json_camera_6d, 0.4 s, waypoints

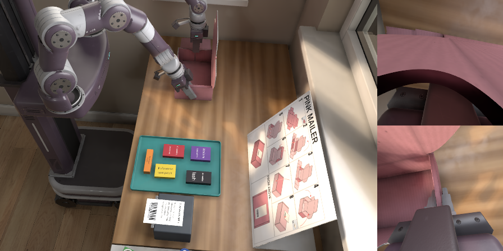R 15 -127 1341, 47 56 68, -5 79 -62, 14. L 32 -329 1441, -2 60 80, -6 80 -60, 0. Base. Camera 1766, 4 -60 -80
{"right": {"position": [0.015, -0.127, 1.341], "rotation": [0.881, -0.258, -0.396, -0.047, 0.787, -0.616], "gripper": 0.014}, "left": {"position": [0.032, -0.329, 1.441], "rotation": [0.998, 0.059, -0.019, -0.058, 0.799, -0.599], "gripper": 0.000}, "base": [0.000, 0.000, 0.000]}

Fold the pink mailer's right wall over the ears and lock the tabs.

{"right": {"position": [0.014, -0.117, 1.352], "rotation": [0.885, -0.261, -0.385, -0.046, 0.774, -0.631], "gripper": 0.012}, "left": {"position": [0.030, -0.326, 1.446], "rotation": [0.998, 0.062, -0.013, -0.058, 0.798, -0.600], "gripper": 0.000}, "base": [0.000, 0.000, 0.000]}
